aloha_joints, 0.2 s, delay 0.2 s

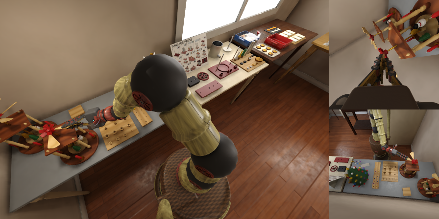R joints -33 8 28 112 124 58 -36, 468 514 1035, 20 96 -19, -49 -8 -87, 3. Torso joints 112. Base. Camera 40 168 1590, 50 -21 -84, -38 -92 0
[-0.572, 0.147, 0.486, 1.953, 2.173, 1.021, -0.636, 0.02, 0.112, 0.000, 0.000, 0.000]

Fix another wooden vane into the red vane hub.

[-0.658, 0.074, 0.527, 2.019, 2.427, 0.958, -0.747, 0.00, 0.112, 0.000, 0.000, 0.000]
